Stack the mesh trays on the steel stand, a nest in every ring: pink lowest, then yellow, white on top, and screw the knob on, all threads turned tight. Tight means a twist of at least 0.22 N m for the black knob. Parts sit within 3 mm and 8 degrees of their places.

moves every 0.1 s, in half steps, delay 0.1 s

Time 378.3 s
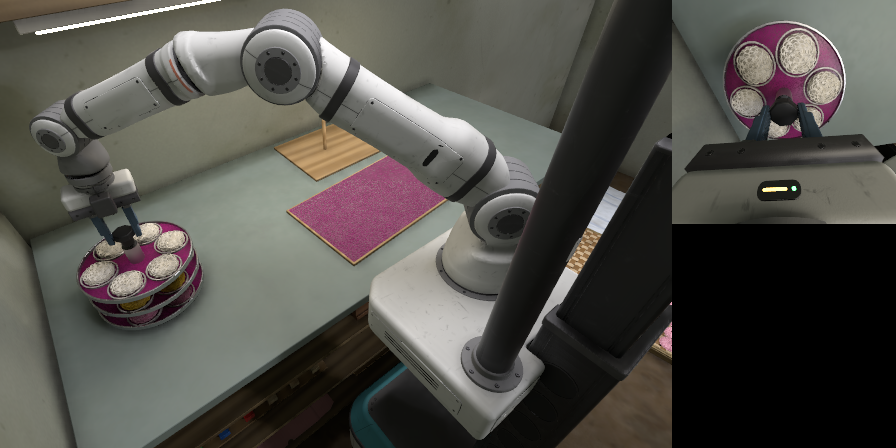C542 R390631386500600500592500539038e479546380

R500502503499620501500
R500502503500620500500
R500502503500620500500
R502502504500620500500
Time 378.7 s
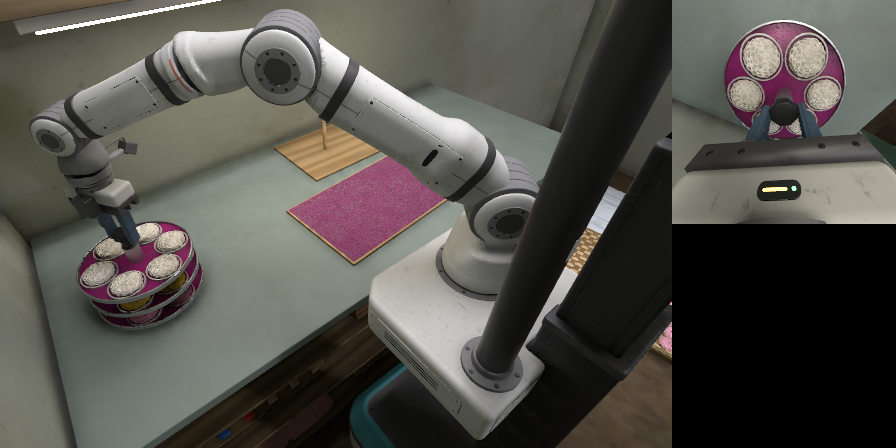C542 R390631386500600500586500449038e479546380

R503502503499620499500
R503502503499622499500
R503502503499622499500
R504502501499620499500
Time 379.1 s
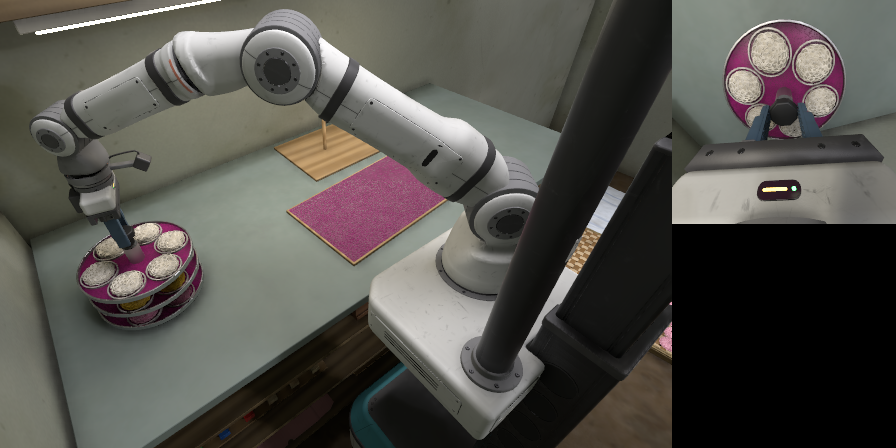C542 R390632387500600500530500405038e479546380

R503502500497620500500
R503502500497620500500
R503502500497620500500
R503502500497620500500
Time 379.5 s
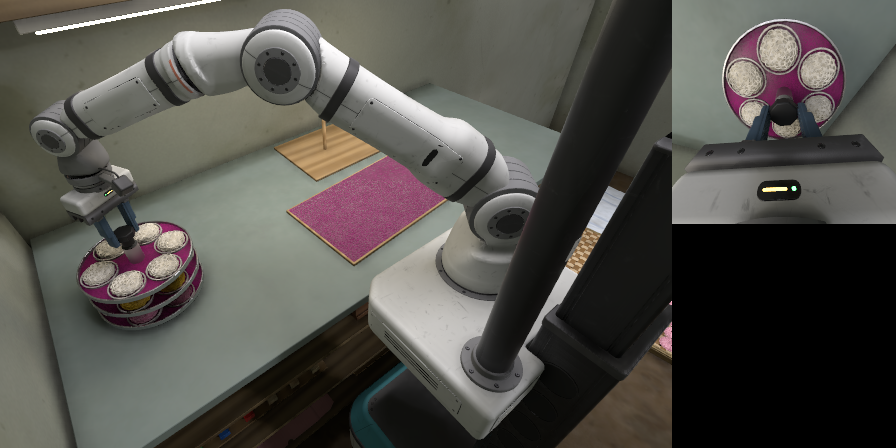C542 R390632387500600501450501414038e479546380

R501502499496620502500
R501500499496620502500
R501500499496620502500
R501500499497620503500
